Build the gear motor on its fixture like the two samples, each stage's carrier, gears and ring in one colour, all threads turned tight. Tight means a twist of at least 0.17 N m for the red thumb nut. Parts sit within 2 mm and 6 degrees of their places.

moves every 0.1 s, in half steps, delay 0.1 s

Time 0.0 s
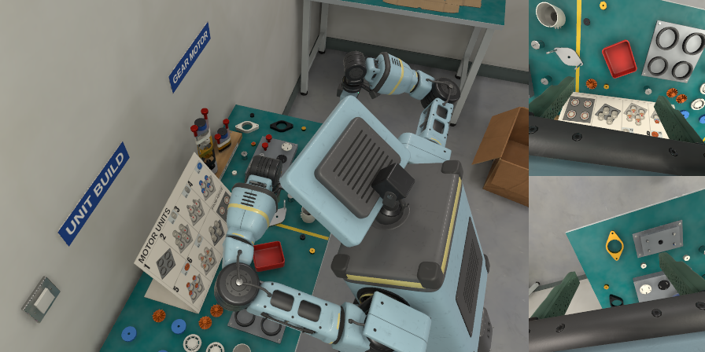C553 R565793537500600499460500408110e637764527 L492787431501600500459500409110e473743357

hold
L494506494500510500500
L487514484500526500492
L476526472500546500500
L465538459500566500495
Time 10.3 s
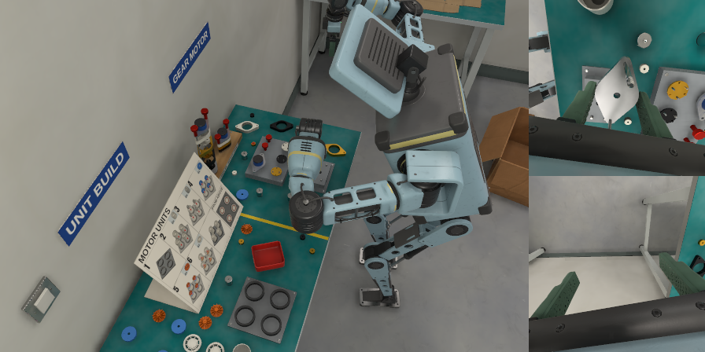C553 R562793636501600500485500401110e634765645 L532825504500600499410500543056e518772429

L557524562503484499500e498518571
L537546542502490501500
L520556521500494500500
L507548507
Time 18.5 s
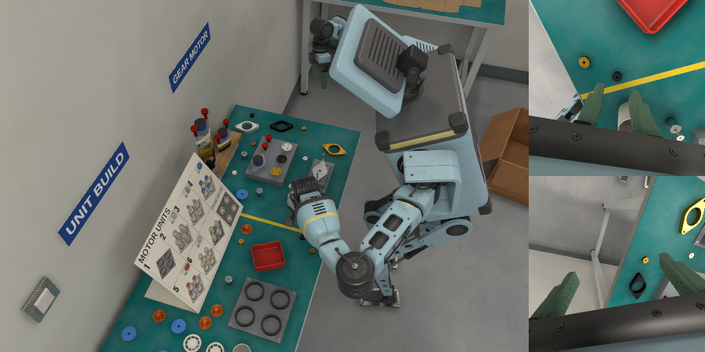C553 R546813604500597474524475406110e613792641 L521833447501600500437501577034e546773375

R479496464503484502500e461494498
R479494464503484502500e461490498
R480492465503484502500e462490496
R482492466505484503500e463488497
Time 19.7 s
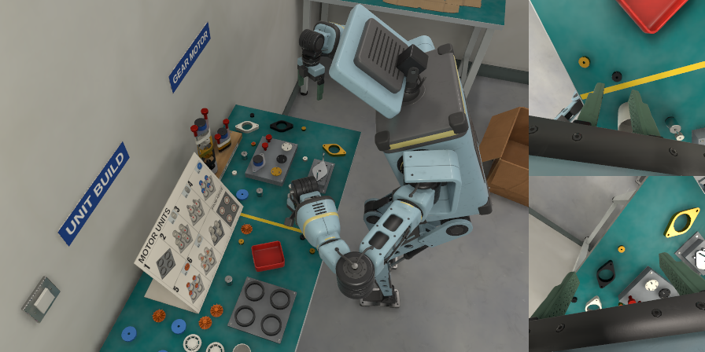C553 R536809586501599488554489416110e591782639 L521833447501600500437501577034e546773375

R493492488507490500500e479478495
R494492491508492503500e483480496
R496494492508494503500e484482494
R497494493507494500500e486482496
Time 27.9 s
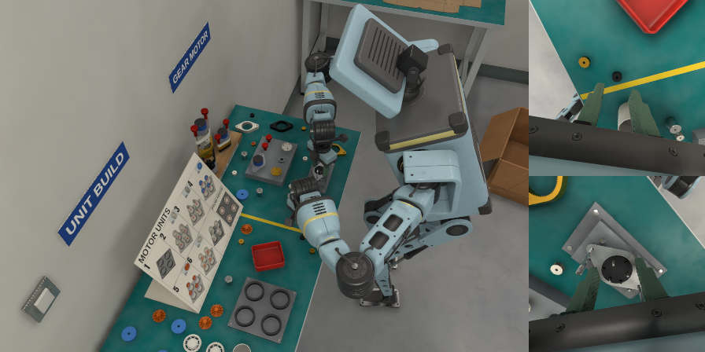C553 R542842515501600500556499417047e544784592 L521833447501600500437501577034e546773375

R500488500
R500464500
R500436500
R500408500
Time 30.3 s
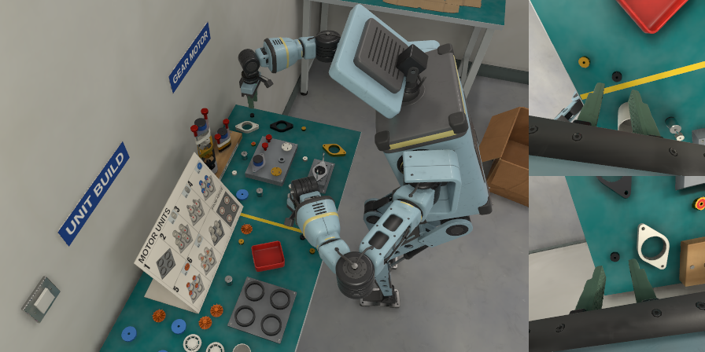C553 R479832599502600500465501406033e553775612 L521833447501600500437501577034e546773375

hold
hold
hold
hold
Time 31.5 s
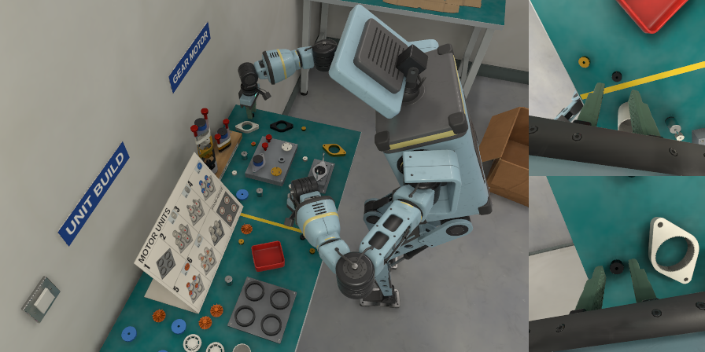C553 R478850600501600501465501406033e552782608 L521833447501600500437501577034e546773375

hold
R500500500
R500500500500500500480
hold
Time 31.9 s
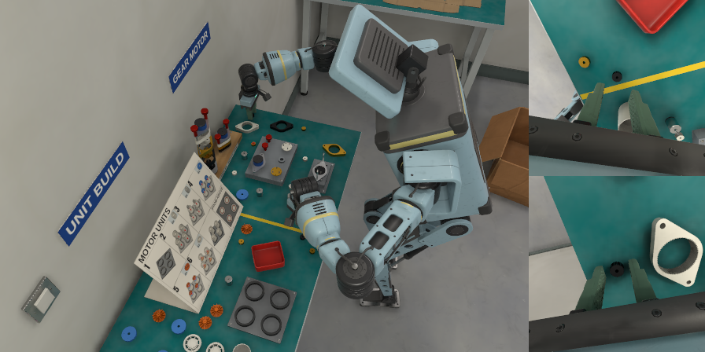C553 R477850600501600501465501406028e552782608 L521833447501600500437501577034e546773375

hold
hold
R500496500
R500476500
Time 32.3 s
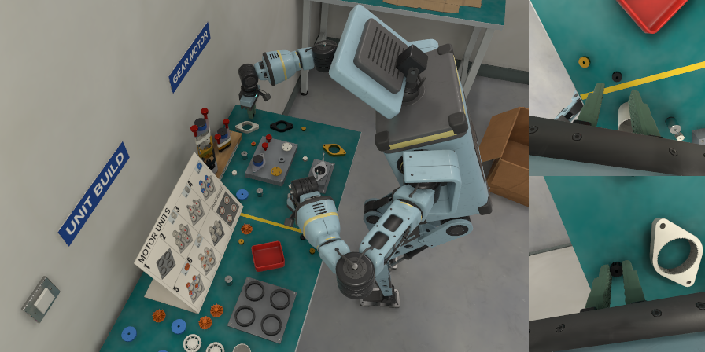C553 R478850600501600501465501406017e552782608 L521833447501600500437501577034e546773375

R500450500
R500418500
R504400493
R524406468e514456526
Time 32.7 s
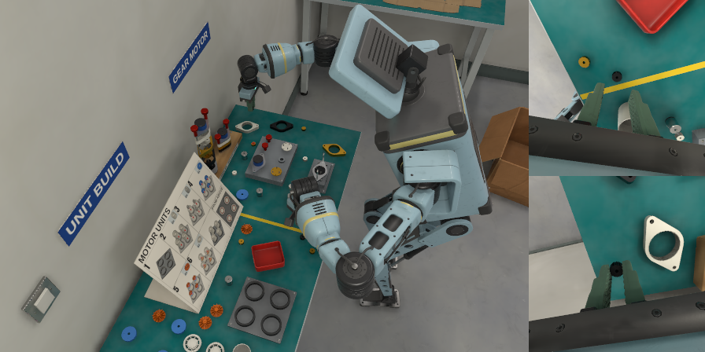C553 R478833600501600501465501406017e553775611 L521833447501600500437501577034e546773375

R548432436e524468533
R563456417e523484530
R570474407e519496522
R572488404e511502512
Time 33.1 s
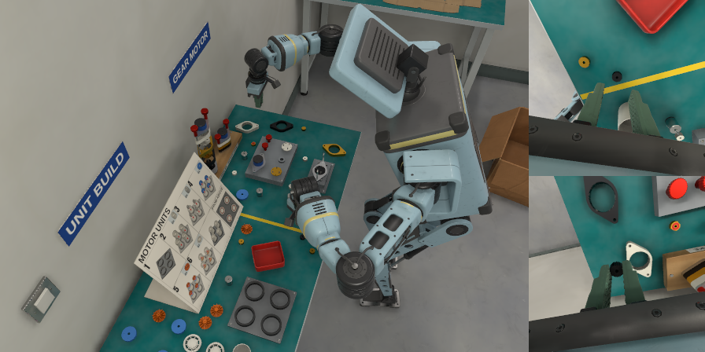C553 R490822583501600501465501406017e558770618 L521833447501600500437501577034e546773375

R573492399e502502501
R573494399e496502495
R573494399
R573494399
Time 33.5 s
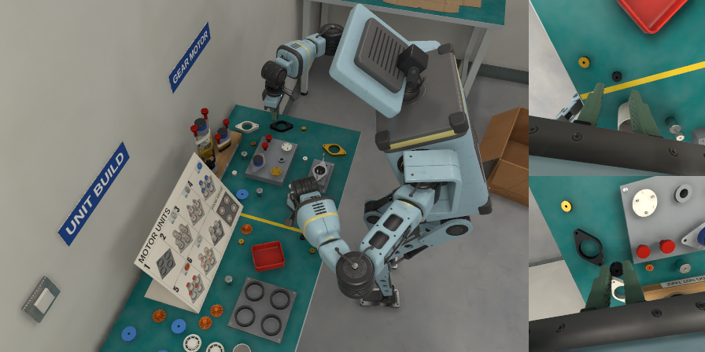C553 R506820561501600501465501406017e557771617 L521833447501600500437501577034e546773375

R573494399
R573494399500500500500
R570492403e467496456
R569494404e466496450
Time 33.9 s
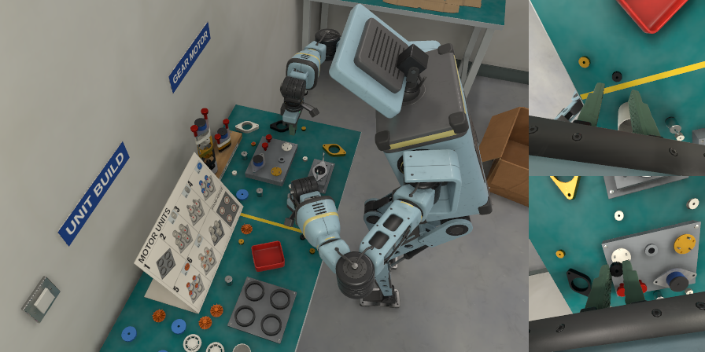C553 R522819539501600501465501406017e551771609 L521833447501600500437501577034e546773375

R567498408e466500443
R564506413
R558518421
R538540446
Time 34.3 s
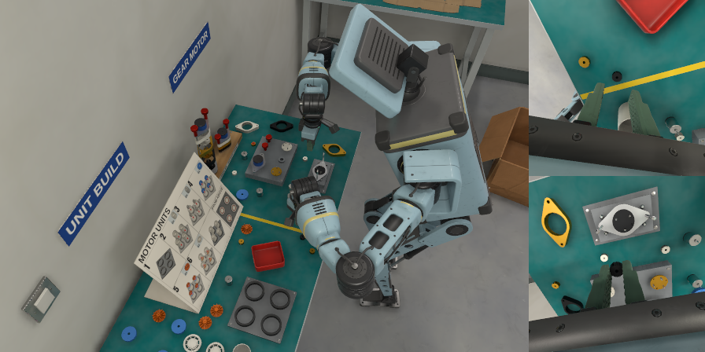C553 R536820520501600501465501406017e544772595 L521833447501600500437501577034e546773375

R520560470
R507560490
R501548498
R500528500
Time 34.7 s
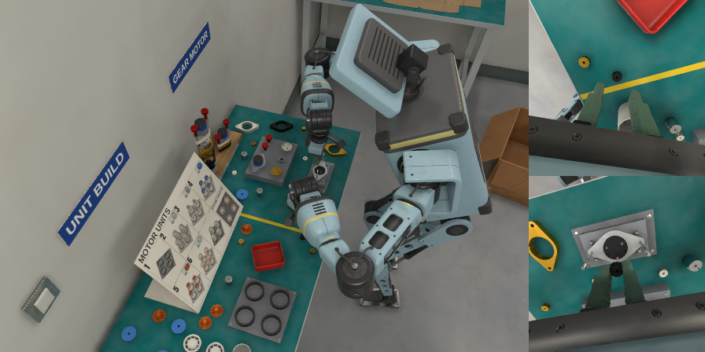C553 R538832516501600501465501406017e544779592 L521833447501600500437501577034e546773375

R500508500
hold
hold
hold
R500514500
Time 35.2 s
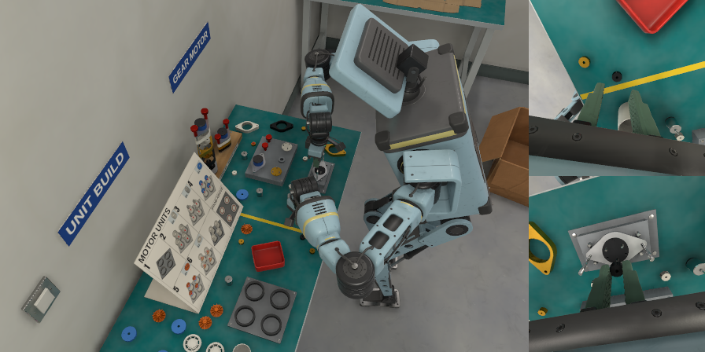C553 R538833516501600501465501406017e544780592 L521833447501600500437501577034e546773375

R498526499
R498526499
R500518500
R500516500
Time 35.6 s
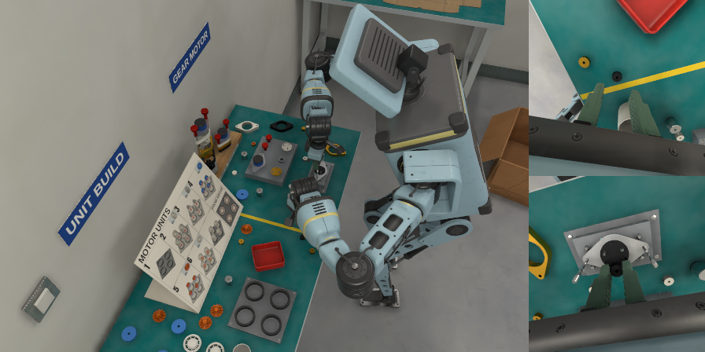C553 R538838516501600501465501406017e544783592 L521833447501600500437501577034e546773375

R500514500
R500508500
hold
hold
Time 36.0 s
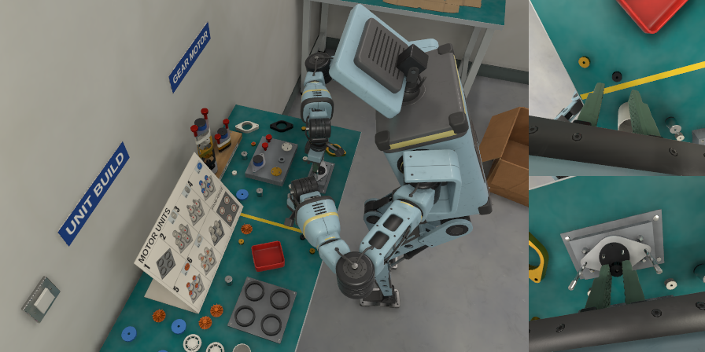C553 R538840516501600501465501406017e545784592 L521833447501600500437501577034e546773375

R500500500500500500510
R500500500500500500507
hold
hold
R500496500 L500504500
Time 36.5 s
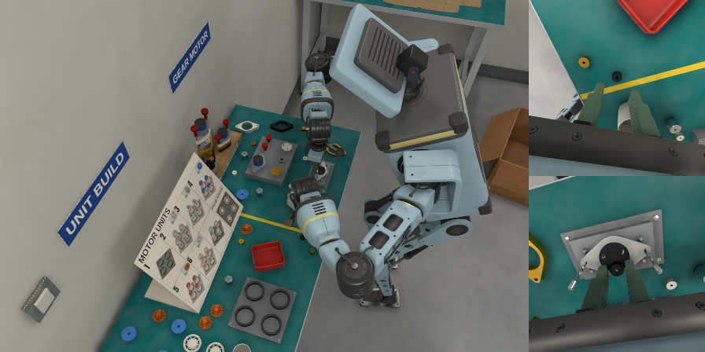C553 R538840516501600501465501406024e545784592 L521833447501600500437501577034e546773375

R500476500e496480502 L502522501
R499452502 L502544501
R494428513500498500503 L502558501
R487418530500494500512 L502564501
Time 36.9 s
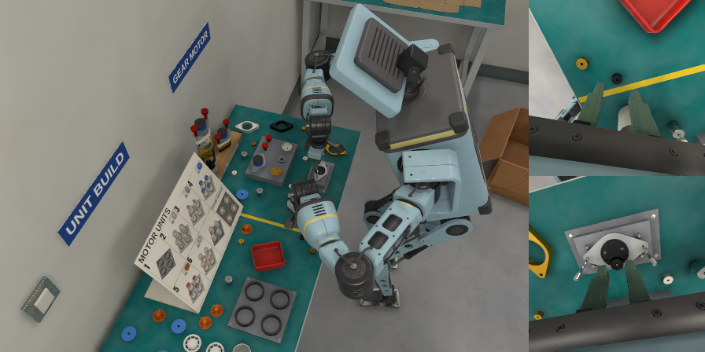C553 R538833517501600501465501406024e544778593 L521840447501600500437501577034e546776376

R472442563500490500500 L499552502
R456476594500488500509 L500536500
R449498608500486500500 L500518500
R450508611501486498509e550492577
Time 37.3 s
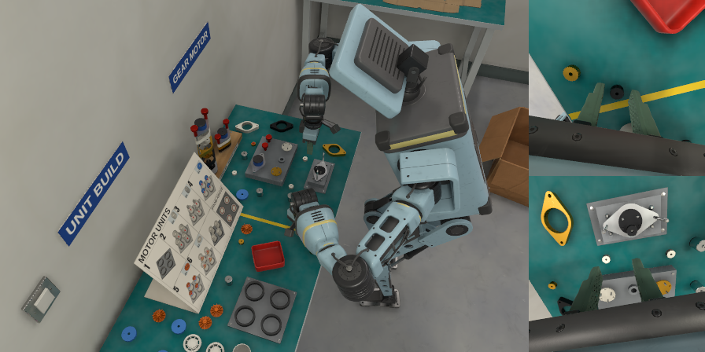C553 R530822532501600500472500404045e551773609 L521850448501600500437501577034e546780377

R449512608501486498500 Le498494499
R449514608500484500510 L500498500
R449516608500484500500
R450518606500486500508
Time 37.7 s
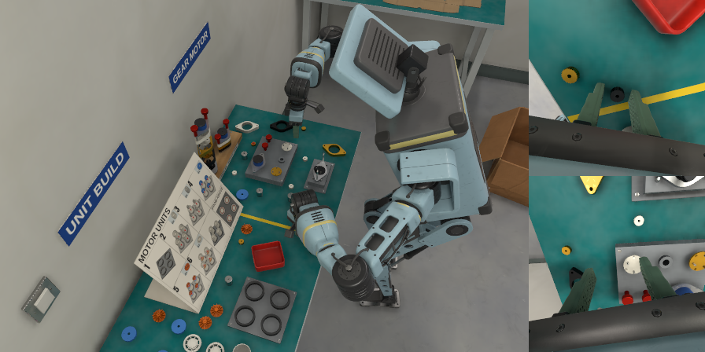C553 R519825557501600500484500401064e562773622 L521850448501600500437500577034e546779377

R454522601502486501500
R457526592502488501500
R470530566500490500500e517502514
R480528540500494500500
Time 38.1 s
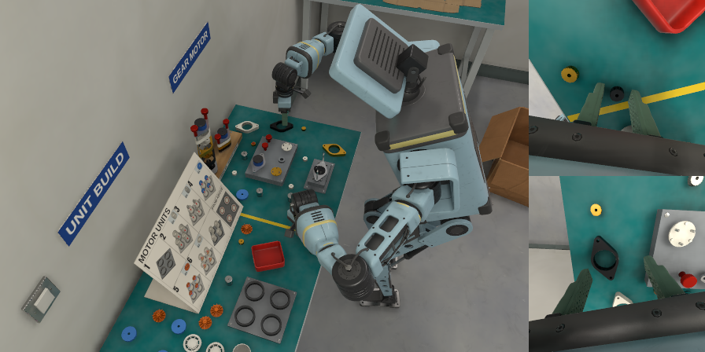C553 R510830578501600500493500400072e568774627 L521850448501600500437500577034e546779377

R490516518
R498506503502500501503
hold
hold
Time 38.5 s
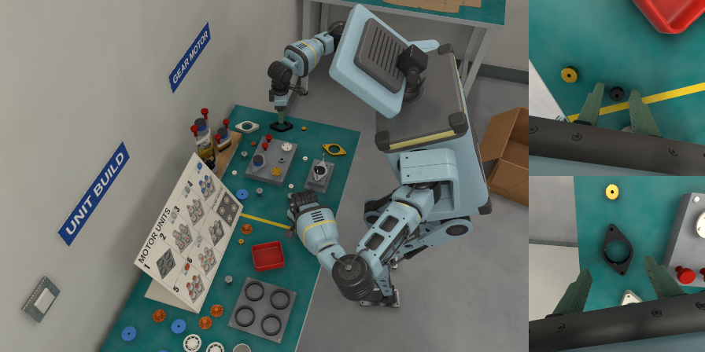C553 R508833581501600500495500400075e569775627 L521850448501600500437501577034e546779377

hold
hold
L500500500500500500479
hold
hold
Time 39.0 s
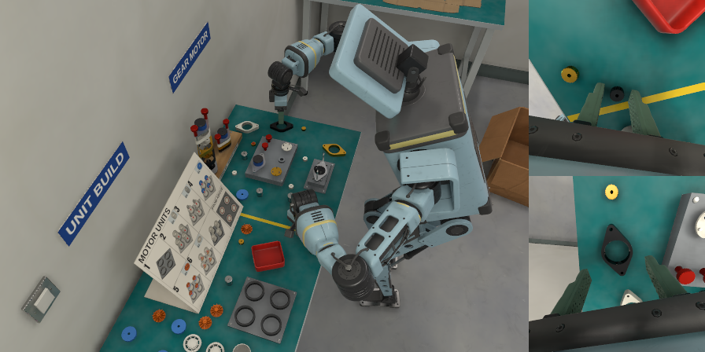C553 R508833581501600500495501400075e569775627 L521850448501600500437501577021e546779377

hold
hold
hold
L500488500500500500496
L500468500
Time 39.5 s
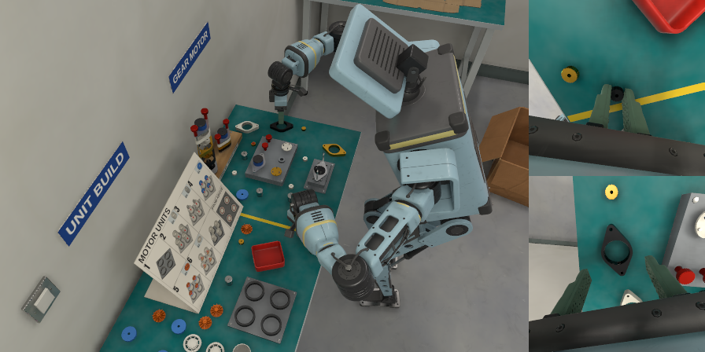C553 R508833581501600500495501400075e569775627 L521849448501600500437501577017e546779377

L500440500
L502414501
L508410520
L518424553e460474534
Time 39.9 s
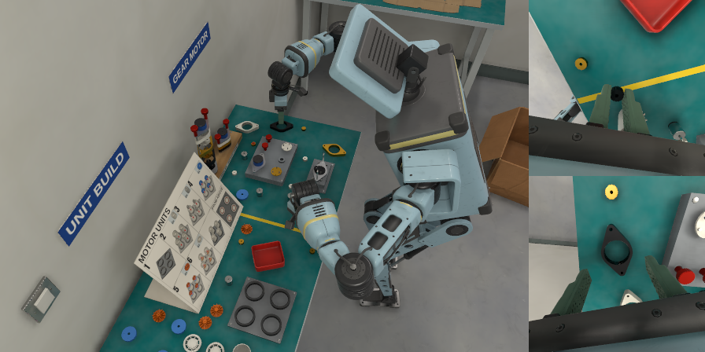C553 R508833581501600500495501400075e569775627 L522832449500600500437500577017e545773376

L526444583e439478558
L532464599
L536478604
L537484607
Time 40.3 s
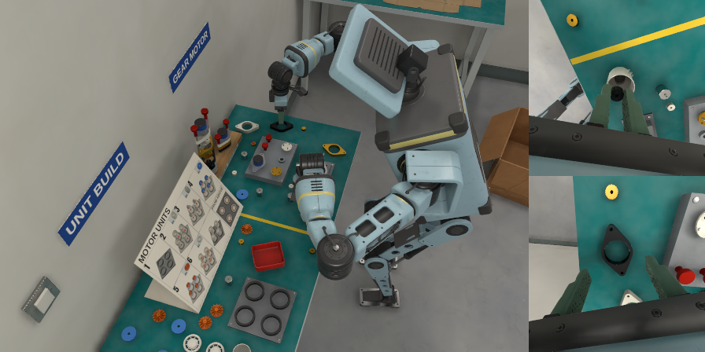C553 R508833581501600501495501400075e569775627 L529823470501600499437501577017e531771393

L537488607
L537490607503500499500e454494611
L535490606
L535492603
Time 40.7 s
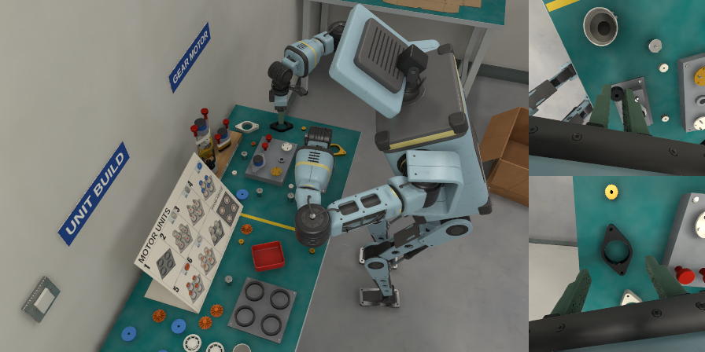C553 R508833581501600501495501400075e569774627 L536821493501600500437501577017e520770418

L537498599
L533504594
L526520576
L515544549
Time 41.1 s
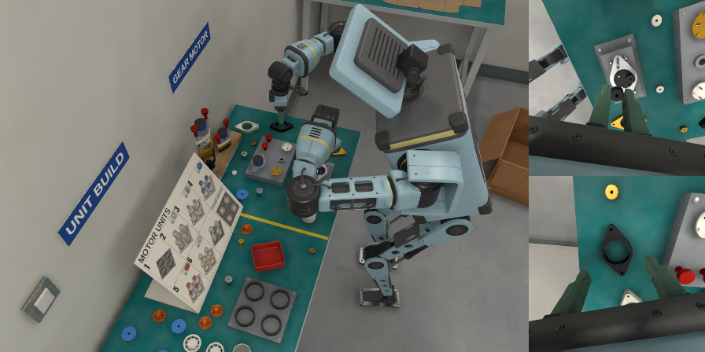C553 R508833581501600500495501400075e569775627 L544823514501600500437501577017e518771440

R500500500 L508556524
L503550509
L500532500
L500514500
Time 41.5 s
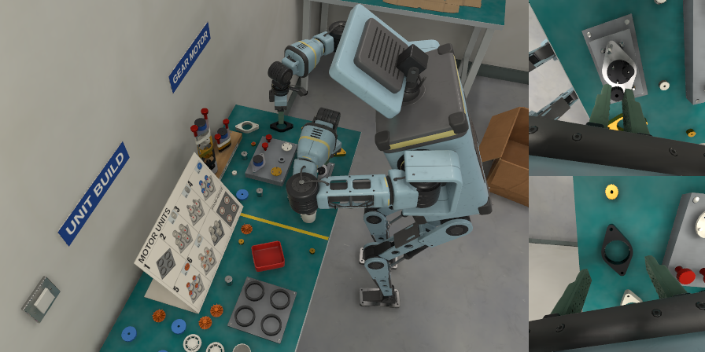C553 R508833581501600500495501400075e569775627 L545832516501600500437500577017e519777444

hold
hold
hold
L498512499e500500500
L498526499e500506500
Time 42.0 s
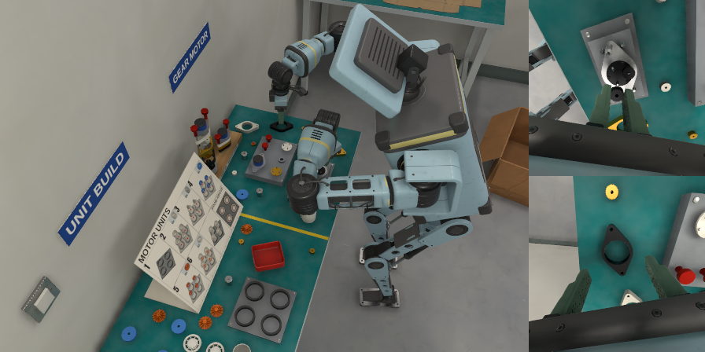C553 R508833581501600500495501400075e569775627 L545833516501600500437500577017e519778444

L498526499
L498520499
L498516499
L500516500
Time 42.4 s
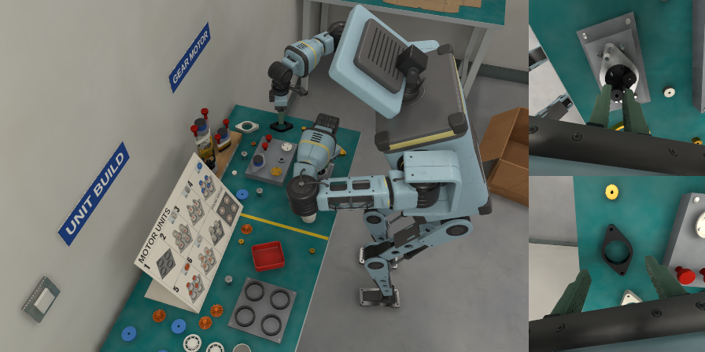C553 R508833581501600500495500400075e569775627 L544838516501600500437500577017e519780443

L500510500
hold
hold
L500500500500500500510
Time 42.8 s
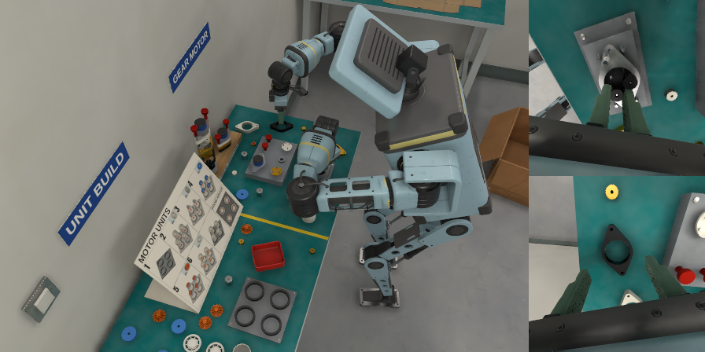C553 R508833581501600500495501400075e569775627 L544840516501600500437500577017e519781443

L500500500500498500507
hold
L500500500500500500500
L500496500
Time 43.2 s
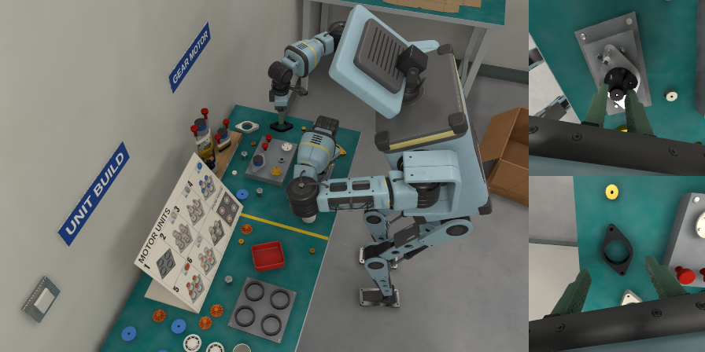C553 R508833581501600500495501400075e569775627 L544840516501600500436500577024e519781443

L500478500
L500454500
L498428489
L493414474500496500500
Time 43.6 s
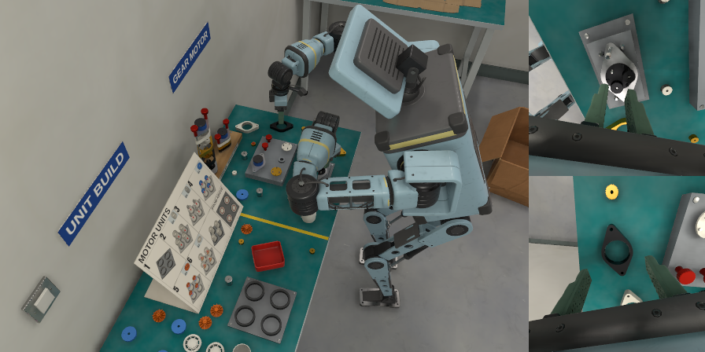C553 R508833581501600500495500400075e569775627 L544830515501600500436500577024e518776442

L482434440500488500500
L472464406498484499500
L465486390498482499500e513486381
L465496387500482500500e525490373
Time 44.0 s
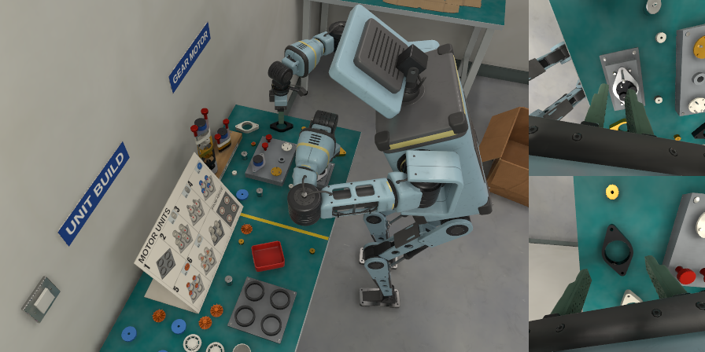C553 R508833581501600500495500400075e569775627 L538820497501600500428501569024e519770423

L467502388500482500500e537498378
L467504388498482499503e546500381
L467506388498480499500e556498384
L465504387499480502500
